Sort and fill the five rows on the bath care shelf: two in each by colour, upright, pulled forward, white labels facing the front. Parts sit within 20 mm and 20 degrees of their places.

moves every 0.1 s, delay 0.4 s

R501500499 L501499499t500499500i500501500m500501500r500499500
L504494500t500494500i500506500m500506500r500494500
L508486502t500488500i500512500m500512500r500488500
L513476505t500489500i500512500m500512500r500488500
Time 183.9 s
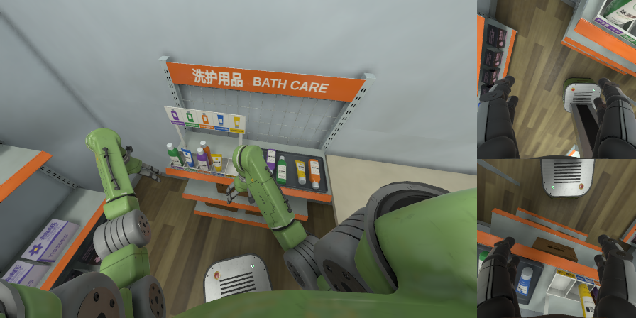C555 R508657318500600500402500478126t518426647i518574647m482574647r482426647e545617254 L392657334500600500598500522126t518574647i518426647m482426647r482574647e429610268

L518469507t500491500i500511500m500511500r500489500
L520465507t500494500i500511500m500511500r500489500
L520465507t500495500i500511500m500511500r500489500
L517469506t500495500i500511500m500511500r500489500
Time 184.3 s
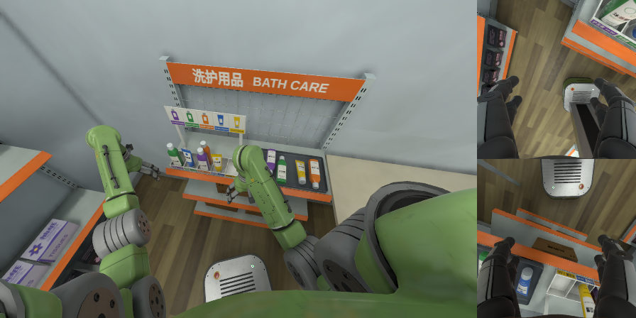C555 R508657318500600500402500478126t518426647i518574647m482574647r482426647e545617254 L394653335500600500598500522114t518565647i518435647m482435647r482565647e430609268

R500499499 L513477504t500493500i500511500m500511500r500489500
L508486502t500492500i500511500m500511500r500489500
Lt500491500i500505500m500505500r500495500
Lt500491500i500505500m500505500r500495500
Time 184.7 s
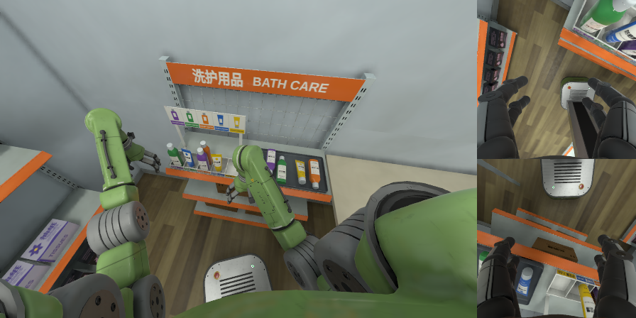C555 R508657318500600500402500478126t518426647i518574647m482574647r482426647e545617254 L402639339500600500598500522092t518556647i518448647m482448647r482552647e432600270

L500499499t500491500i500504500m500504500r500496500
Lt500502500
Lt500490498i500520496m500520496r500480496
Lt500497500i500501500m500501500r500499500
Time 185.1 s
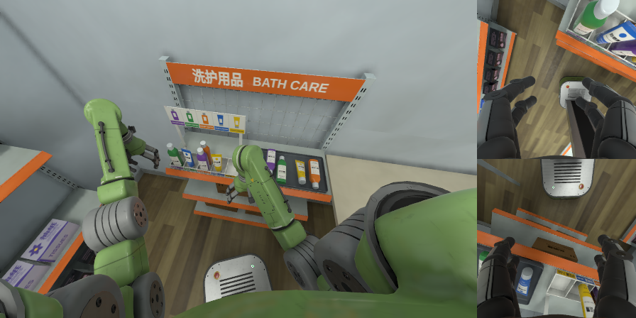C555 R508657318500600500402500478126t518426647i518574647m482574647r482426647e545617254 L404635340500600500598500522072t518547647i518458647m482458647r482542647e433594271

Lt500490498i500510498m500510498r500490498 B501503495
Lt500501500i500491501m500491501r500509501 B503510483
B507520467
Lt500503501i500492501m500492501r500508501 B510529451
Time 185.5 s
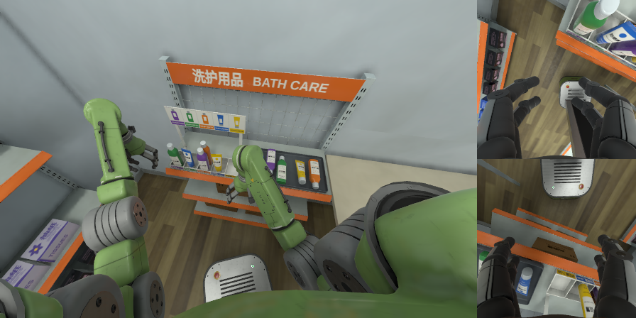C555 R508657318500600500402500478126t518426647i518574647m482574647r482426647e545617254 L404634340500600500598500522053t518539646i518470645m482470645r482530645e433594272

B513536440
B515540432
B516542430
B516540432
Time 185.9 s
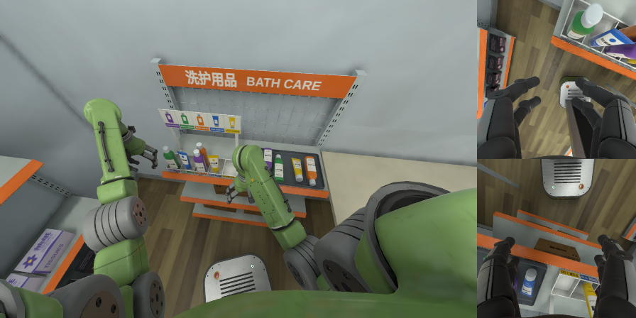C555 R507657318500600500402500478126t518426647i518574647m482574647r482426647e544617255 L403634340499600500598501522057t518537646i518464646m482464646r482536646e432594271

B514536438
B511529449
B508521463
B504512480
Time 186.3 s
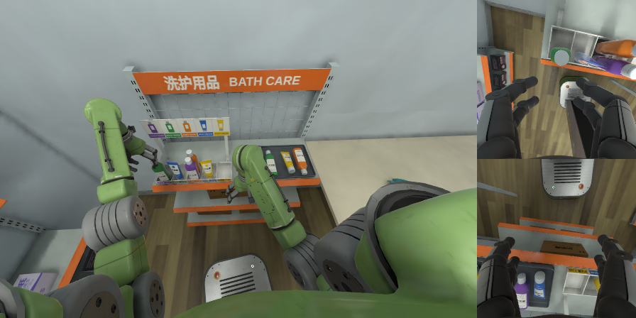C555 R508657318500600500402500478126t518426647i518574647m482574647r482426647e547617256 L405635340500600500598500522060t518538647i518462646m482462646r482538646e435594270

hold
hold
hold
hold
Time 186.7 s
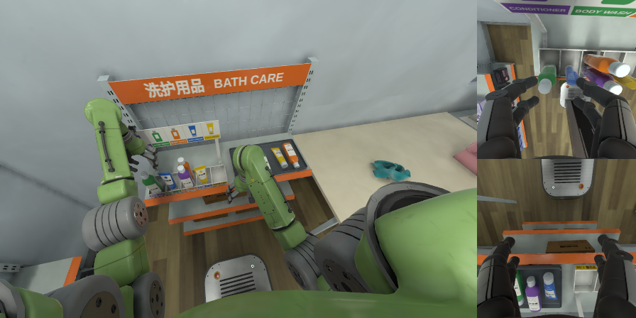C555 R509657318500600500402500478126t518426647i518574647m482574647r482426647e547617254 L405635340500600500598500522060t518538647i518462646m482462646r482538646e435594270

hold
hold
hold
hold
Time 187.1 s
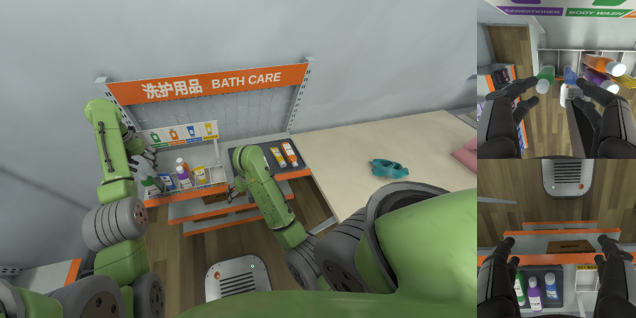C555 R508657318500600500402500478126t518426647i518574647m482574647r482426647e545617254 L404634340500600500598500522060t518538647i518462646m482462646r482538646e432594272

hold
hold
R501499499
R500495499e499495501 L500494499e500495501
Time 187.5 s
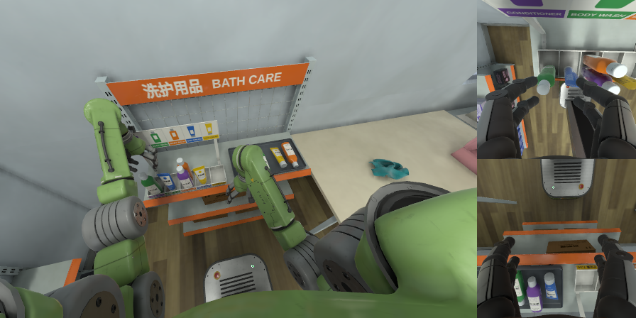C555 R508657318500600500402500478126t518426647i518574647m482574647r482426647e546617254 L404635340500600500598500522060t518538647i518462646m482462646r482538646e433594271

R500488499e500488501 L500487499e500488501
R500483499e500484501 L500483499e500483501
R501485499e500486501 L501486499e500486501
L501492499
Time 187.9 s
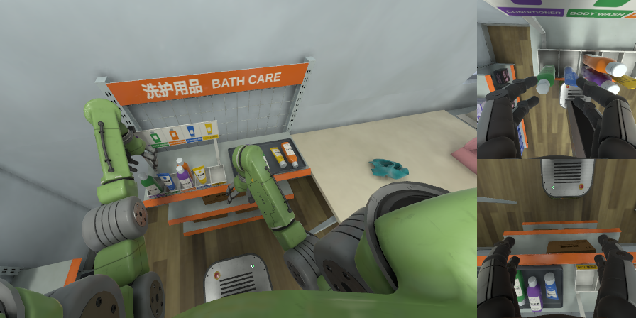C555 R508657318500600500402500478126t518426647i518574647m482574647r482426647e545617254 L404634340500600500598500522060t518538647i518462646m482462646r482538646e433594272

hold
L501500499
hold
hold
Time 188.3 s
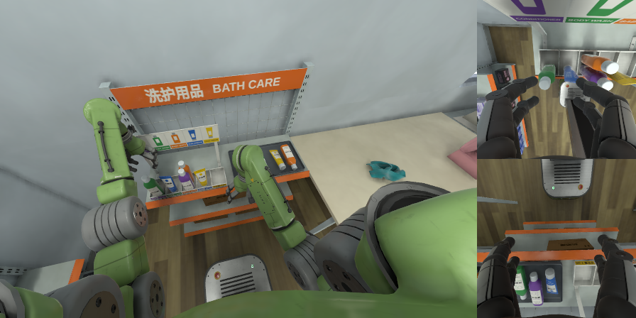C555 R508657318500600500402500478126t518426647i518574647m482574647r482426647e545617254 L404634340500600500598500522060t518538647i518462646m482462646r482538646e433595272

R503500512501500500500t500503500i500498500m500498500r500502500 L512501500500504500500t500497500i500503500m500503500r500497500
R505501526503500501500t500508500i500492500m500492500r500508500 L525504502500509500500t500492500i500508500m500508500r500492500
R507501540504500501500t500512500i500488500m500488500r500512500 L537506505500514500500t500488500i500512500m500512500r500488500
R508500549505500501500t500510500i500489500m500489500r500511500 L544509506500517500500t500488500i500512500m500512500r500488500
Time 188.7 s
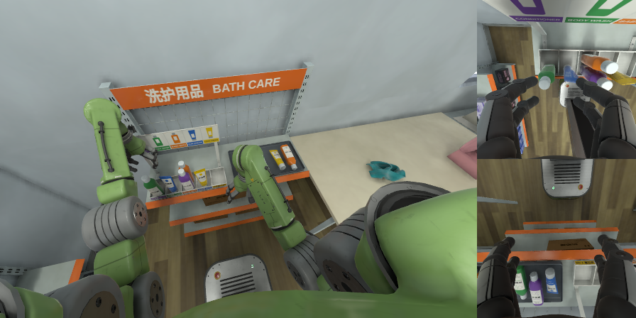C555 R508657318500600500402500478126t518426647i518574647m482574647r482426647e545617254 L404634340500600500598500522060t518538647i518462646m482462646r482538646e433594271

R509497553505500501500t500508500i500489500m500489500r500511500 L548510506500518500500t500498500i500502500m500502500r500498500
R509494553505500501500t500506500i500489500m500489500r500511500e494499521 L549510506500518500500t500490497i500515496m500515496r500485496e518511501
R509490552505500501500t500505500i500489500m500489500r500511500e497494517 L548509505500518499500t500498500i500502500m500502500r500498500e517511503
R509487552505500501500t500505500i500489500m500489500r500511500 L548509504500518499500t500496501i500504501m500504501r500496501
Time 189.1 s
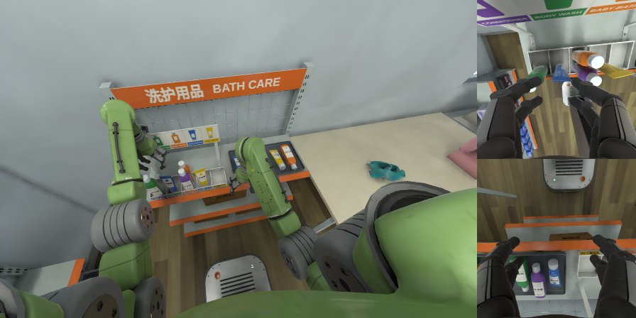C555 R510658331499600503402500478112t518436647i518564647m482564647r482436647e543618261 L415636342500600500600500507042t518529647i518471647m482471647r482529647e437596271

R509485552505500501500t500507500i500489500m500489500r500511500 L548509504500518499500t500489497i500515495m500515495r500485495
R509486552505500501500t500508500i500489500m500489500r500511500 L545509504500517500500t500499501i500500501m500500501r500500501
R509486551506500501500t500509500i500490500m500490500r500510500 L536507504500514500500t500502501
R509486549506500501500t500509500i500495500m500495500r500505500 L526505502500512499500t500506502i500492503m500492503r500508503
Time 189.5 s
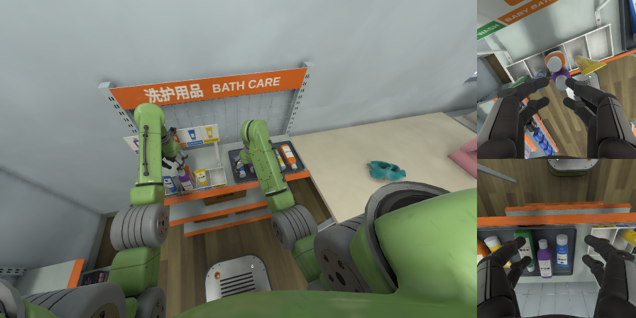C555 R513655353497599510402500478091t518444647i518551647m482551647r482449647e539615274 L436640344500600500598500480026t518521646i518480645m482480645r482520645e444599270

R508488539505500501500t500509500i500496500m500496500r500504500 L514502500500518499500
R505490527504499501500t500508500 L504500499500526499500
R502494513t500502500i500491499m500491499r500509499 L500498498500535499500e500500502
R500497503502500500500t500511498i500479495m500479495r500521495e500503505 L499499498500539500500e499497502
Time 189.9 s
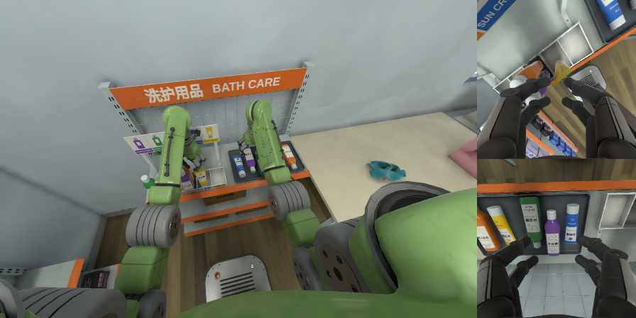C555 R516649375496599516402500478069t518454647i518539647m482539647r482461647e536610291 L453644346499600500591501458023t518520647i518481646m482481646r482519646e451602271

Rt500504499i500497499m500497499r500503499 L499499498500535500500
Rt500501500i500507501m500507501r500493501 L500499498500527500500
L500498499500515500500
L500500499
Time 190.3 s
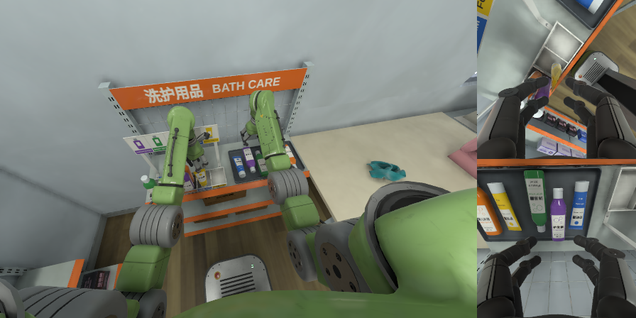C555 R518646386495598519403499477055t518462647i518533647m482533647r482467647e537607300 L455645346500600500566500425026t518521647i518480647m482479647r482520647e452603271

Rt500499500
R500499499
hold
hold
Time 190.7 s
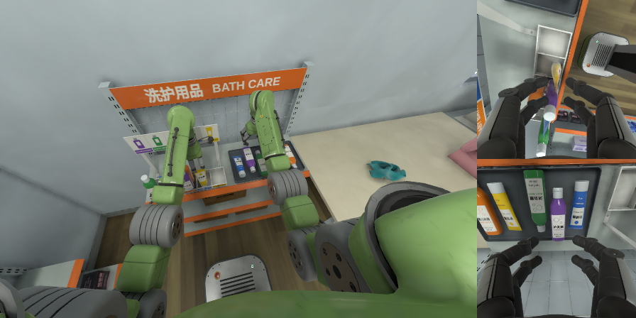C555 R518646386495598520403500477053t518465647i518534647m482534647r482466647e536607301 L455644346500600500538500408026t518521647i518479647m482479647r482521647e452603272

R500499498
L499499497
R500499498
hold
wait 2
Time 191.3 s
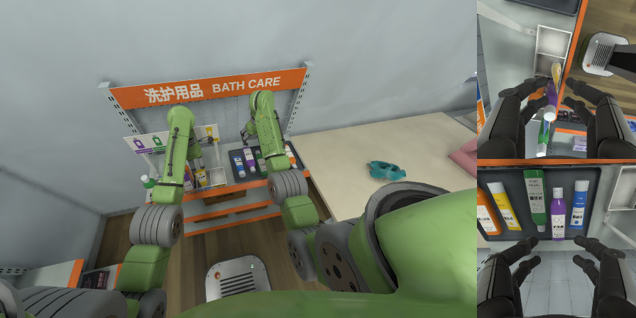C555 R518646386495598520403500477055t518464647i518536647m482536647r482464647e536607301 L455644346500600500539500408026t518521647i518479647m482479647r482521647e452603272

L500509500
L500521500501501500500
L500531500
L500535499
L500530499
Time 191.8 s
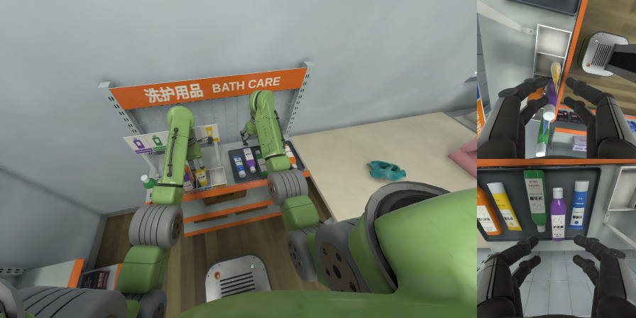C555 R518646386495598520403500477055t518464647i518536647m482536647r482464647e536607301 L455644346500600500539500408026t518521647i518479647m482479647r482521647e452603272

L500521498
L500511499
L500505498500500500500
L500500499
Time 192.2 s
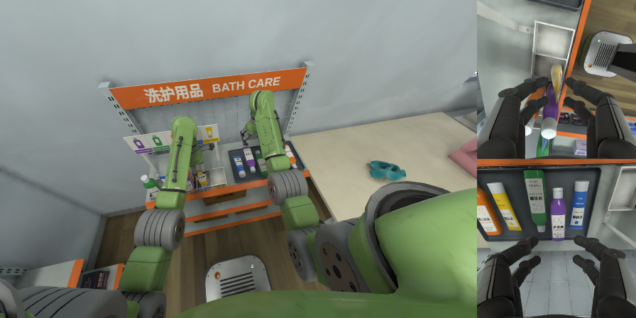C555 R518646386495598520403500477055t518464647i518536647m482536647r482464647e536607300 L455656347500600500538500407026t518521647i518479647m482479647r482521647e452610271

Lt500497500i500503500m500503500r500497500
Lt500495500i500505500m500505500r500495500
Lt500495500i500505500m500505500r500495500
Lt500495500i500505500m500505500r500495500
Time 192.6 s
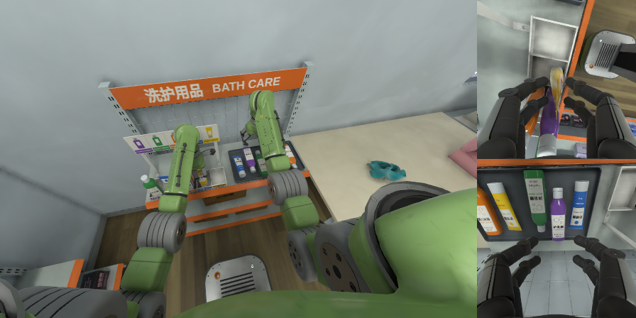C555 R518646386495598520403500477055t518464647i518536647m482536647r482464647e536607300 L455662347500600500538500407026t518521647i518479647m482479647r482521647e452613270

Lt500495500i500505500m500505500r500495500
Lt500495500i500505500m500505500r500495500
Lt500495500i500505500m500505500r500495500
Lt500499500i500501500m500503500r500499500
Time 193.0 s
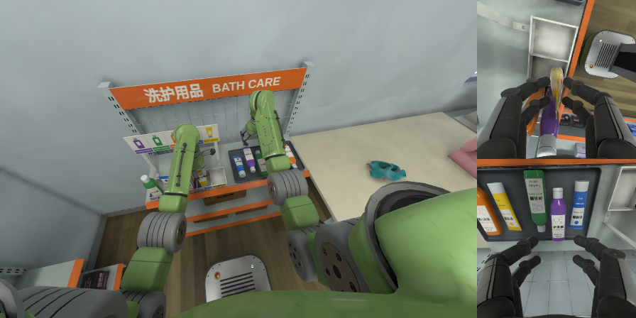C555 R518646386495598520403500477055t518464647i518536647m482536647r482464647e536607300 L455662347500600500538500407018t518517647i518483647m482483647r482517647e452613270

Lt500496498i500507497m500507497r500493497
Lt500492496i500513494m500513494r500487494
L500498499t500488494i500518491m500517491r500482491
L500488499i500516492m500516492r500483492
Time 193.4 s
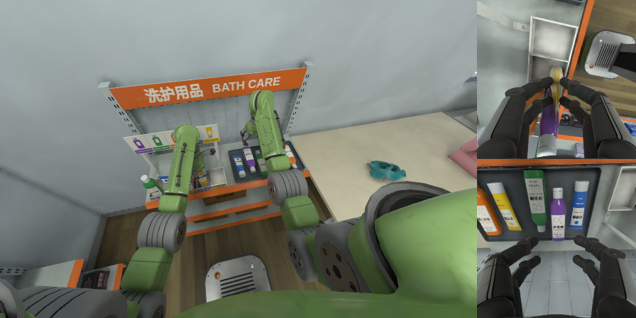C555 R518646386495598520403500477055t518464647i518536647m482536647r482464647e536607301 L455662347500600500538500407008t518512647i518487647m482488647r482513647e452613270

L500478499m500515493
L500474498i500515493r500484493
L500476498
L500485499
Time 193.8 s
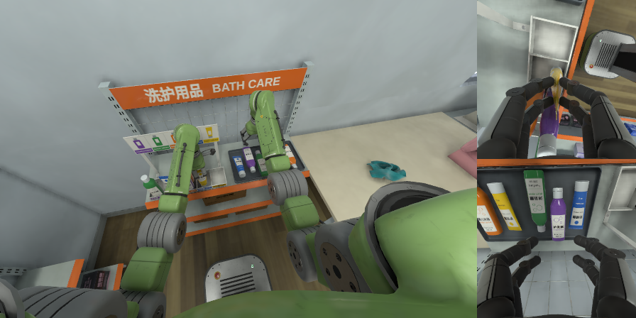C555 R518646386495598520403500477055t518464647i518536647m482536647r482464647e536607300 L455662346500600500538500407005t518510646i518489646m482490646r482511646e452613270

hold
hold
hold
hold
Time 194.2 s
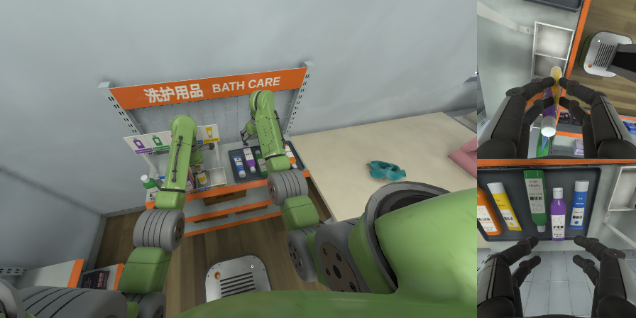C555 R518646386495598520403500477055t518464647i518536647m482536647r482464647e536607301 L455652346500600501538501407005t518510646i518489646m482490646r482511646e452608271

L504494502500501500500
L509491507500502500500
L518494516500505500500
R500499499 L525502522500507500500
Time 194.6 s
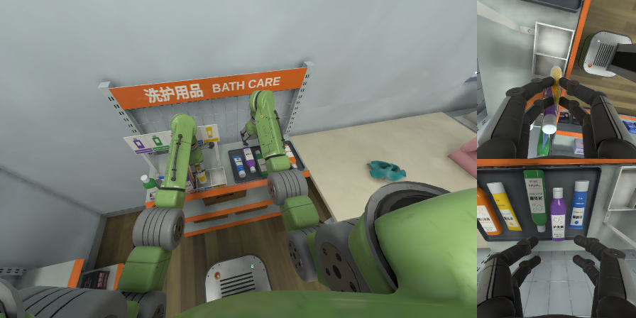C555 R518646386495598520403500477055t518464647i518536647m482536647r482464647e536607300 L455652347500600500538500407005t518510646i518489646m482490646r482511646e452607271

L529506526500507500500
L529509526501507500500
L522515519501506500500
L513521511
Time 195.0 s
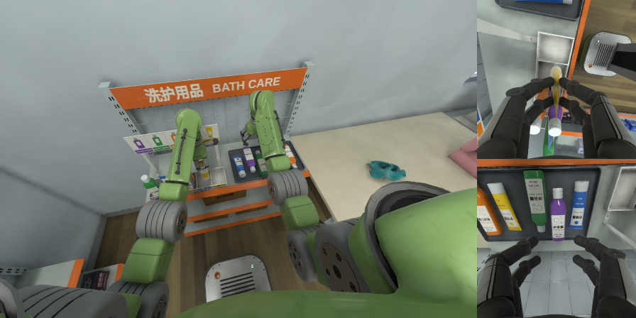C555 R518646386495598520403500477055t518464647i518536647m482536647r482464647e537607301 L459650350500600500534500406005t518510646i518489646m482490646r482511646e454604275

L506522503501501499500
L501520499
L499512498
hold
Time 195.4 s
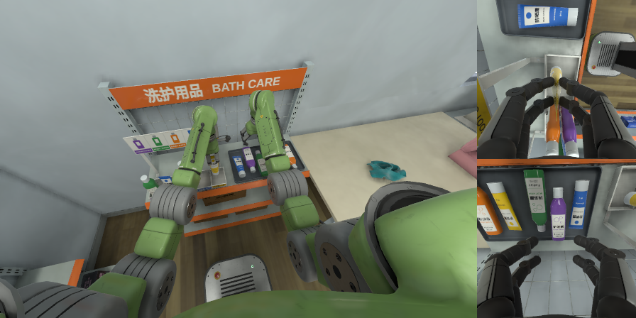C555 R518646385495598520403500477055t518464647i518536647m482536647r482464647e536607300 L470656361499600499525499403005t518510646i518489646m482490646r482511646e459603285

hold
hold
L500501499t500495498i500508497m500508497r500492497
Lt500501500i500501500m500501500r500499500
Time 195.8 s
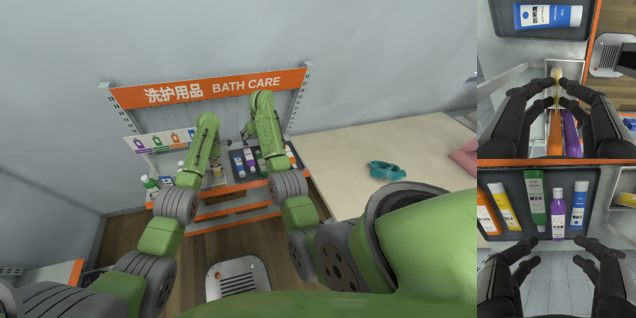C555 R518646385495598520403500477055t518464647i518536647m482536647r482464647e536607300 L472662362500600500524500403005t518510646i518489646m482490646r482511646e459606286

L499501498i500499500m500499500r500501500
Lt500501500i500498500m500498500r500501500
Lt500502500i500498500m500498500r500502500
Lt500503500i500498500m500498500r500503500
Lt500506500i500494500m500494500r500506500
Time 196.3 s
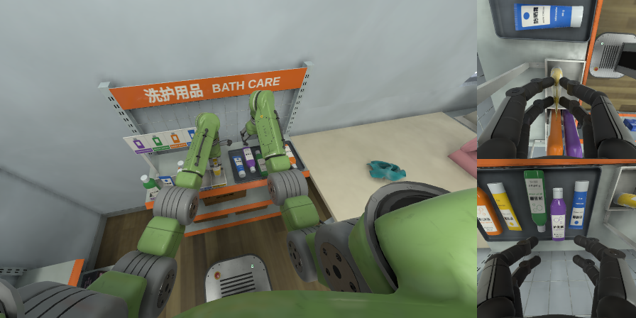C555 R518646386495598520403500477055t518464647i518536647m482536647r482464647e536607300 L472662362500600500524500403007t518512646i518489646m482489646r482512646e459606286

L500497498t500503500i500497500m500497500r500503500
L499486498t500505500i500494500m500494500r500505500
L497474498r500504500
L485469495500502500500t500503500m500496500
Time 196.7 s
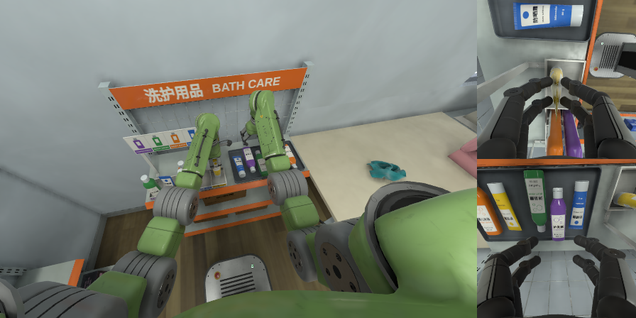C555 R518646385495598520403500477055t518464647i518536647m482536647r482464647e536607300 L471663362500600500524500403012t518514646i518486646m482486646r482514646e459606286

L472470490500503500500e488493494
L460475485500504500500e483498491
L452480482500504500500e480500490
L448485479499504500500
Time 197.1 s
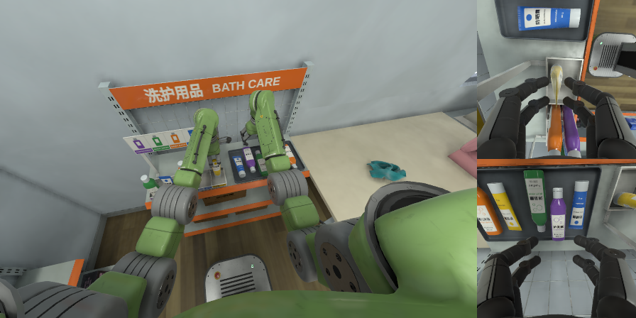C555 R518646385495598520403500477055t518464647i518536647m482536647r482464647e536607300 L470656362500600500524500403024t518520646i518480646m482481646r482520646e459604286

L448488477499504500500
L449492475499505501500
L450495474500504501500
L450499474500503500500
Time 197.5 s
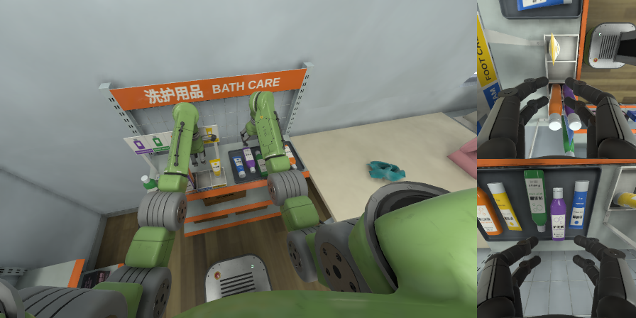C555 R518647385495598520403500477055t518464647i518536647m482536647r482464647e536608300 L453647356500600501518501402025t518521646i518479646m482479646r482521647e453604281

L452501474499503500500
L461502479499503501500
L472502484
L486501491
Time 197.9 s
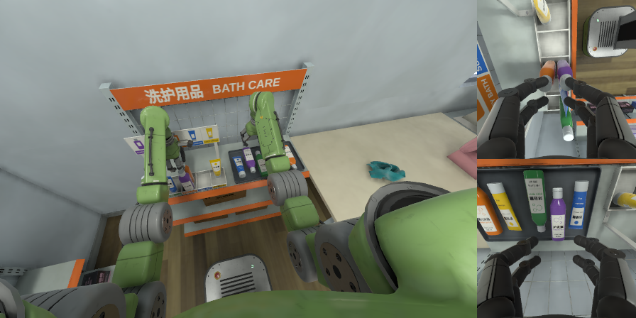C555 R518647386495598520403500477055t518464647i518536647m482536647r482464647e537608300 L432644346500600501512501401025t518521646i518479646m482479646r482521647e445604273

L496500496
Le499491501
Re500501501 L501499499500500500500e500492500
hold
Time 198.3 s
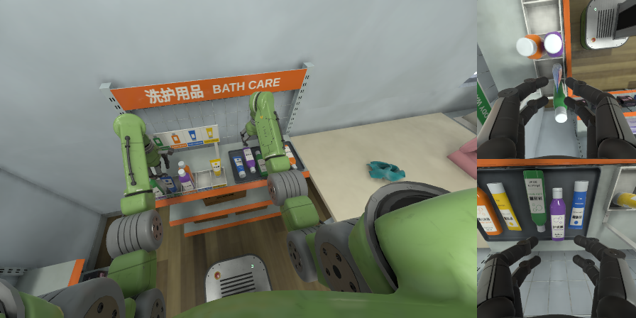C555 R518647386495598520403500477055t518464647i518536647m482536647r482464647e537608301 L417645338500600500509500400025t518521646i518479646m482479646r482521647e439606268

hold
L500510499
L501521500
L501532499
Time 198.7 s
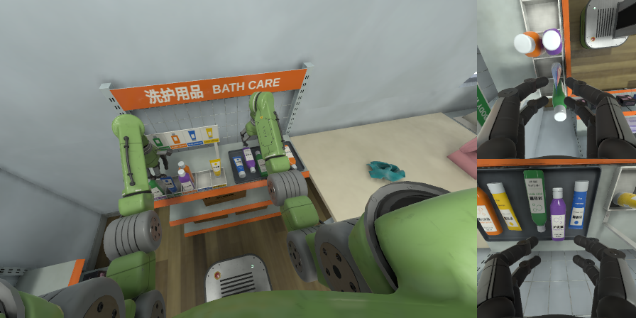C555 R518647386495598520403500477055t518464647i518536647m482536647r482464647e536608300 L417646338500600500509500400025t518521646i518479646m482479646r482521647e439605267

L501535499
L500531499
L500521499
L500511499
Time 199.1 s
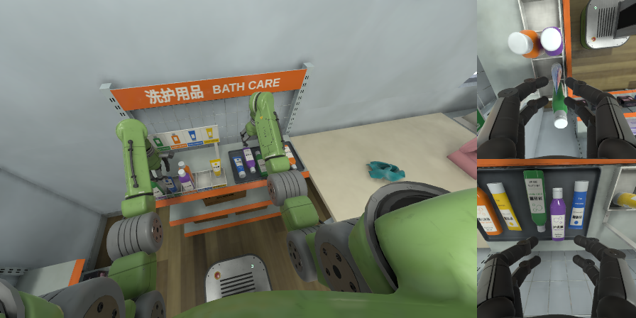C555 R518647386495598520403500477055t518464647i518536647m482536647r482464647e537609301 L417652338500600500509500400025t518521646i518479646m482479646r482521647e439607267

hold
L501500499
hold
Lt500496500i500504500m500505500r500495500
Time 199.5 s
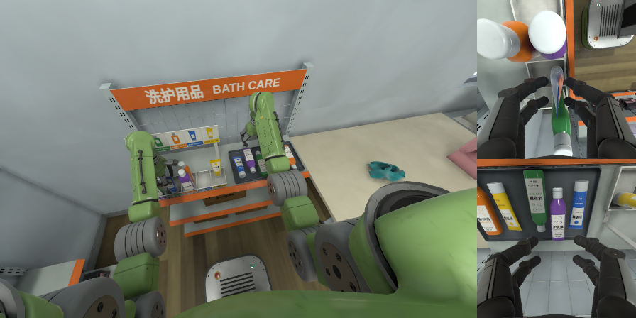C555 R518647386495598520403500477055t518464647i518536647m482536647r482464647e537609300 L417664338500600500509500400025t518521646i518479646m482479646r482521647e439614265

hold
Lt500496500i500504500r500495500
Lt500496500i500504500m500505500r500495500
L500499498t500496500i500504500m500505500r500495500
Lt500496500i500504500m500505500r500495500
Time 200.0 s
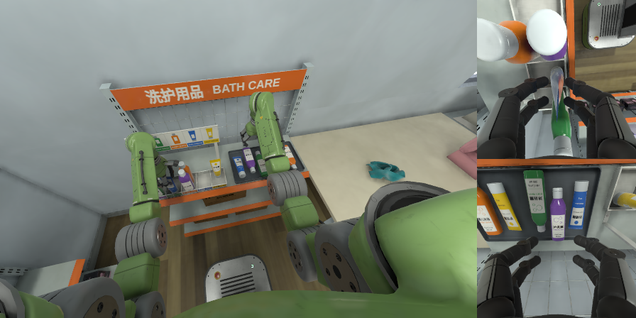C555 R518647386495598520403500477055t518464647i518536647m482536647r482464647e537609300 L417664338500600500509500400022t518519646i518481646m482481647r482519647e439615265

Lt500496500i500504500m500505500r500495500
Lt500496500i500504500m500501500r500499500
Lt500499500i500501500m500502499r500498499
Lt500496498i500507497m500508496r500491496
